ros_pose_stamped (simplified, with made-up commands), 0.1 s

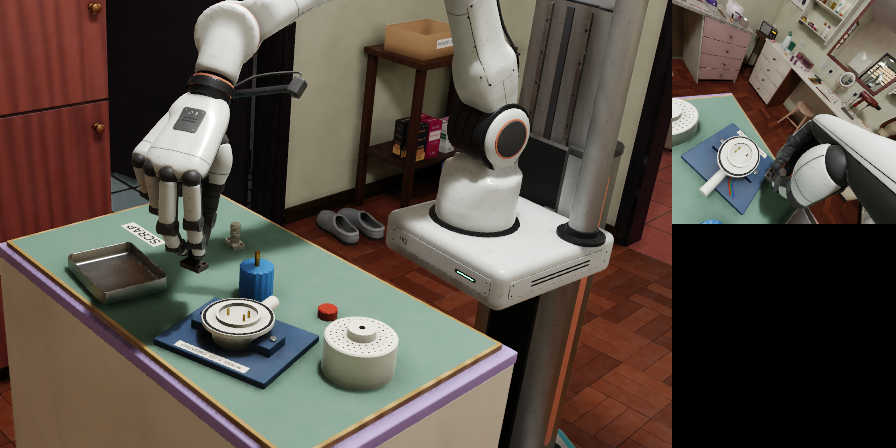R 684 41 138, 0 0 -100, 85 53 0, 7, tips 22 52 176, 34 79 178, 9 81 178, -14 61 79, -31 60 72. Base. Camera 1233 981 671, -59 -69 -42, -78 62 8
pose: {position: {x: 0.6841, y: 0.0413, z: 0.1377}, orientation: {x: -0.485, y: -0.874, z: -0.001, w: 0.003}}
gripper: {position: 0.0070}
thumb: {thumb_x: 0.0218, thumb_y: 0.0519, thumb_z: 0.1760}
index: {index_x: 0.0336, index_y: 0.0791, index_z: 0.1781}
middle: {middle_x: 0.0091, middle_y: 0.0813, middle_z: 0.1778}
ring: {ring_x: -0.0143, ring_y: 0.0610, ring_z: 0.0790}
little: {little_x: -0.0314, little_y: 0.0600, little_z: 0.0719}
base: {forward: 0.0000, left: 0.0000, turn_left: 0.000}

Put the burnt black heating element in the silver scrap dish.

pose: {position: {x: 0.6964, y: -0.0072, z: 0.1377}, orientation: {x: -0.486, y: -0.874, z: 0.001, w: 0.002}}
gripper: {position: 0.0000}
thumb: {thumb_x: 0.0218, thumb_y: 0.0629, thumb_z: 0.1730}
index: {index_x: 0.0326, index_y: 0.0731, index_z: 0.1761}
middle: {middle_x: 0.0081, middle_y: 0.0743, middle_z: 0.1748}
ring: {ring_x: -0.0145, ring_y: 0.0616, ring_z: 0.0786}
little: {little_x: -0.0308, little_y: 0.0600, little_z: 0.0719}
base: {forward: -0.0001, left: 0.0000, turn_left: 0.000}
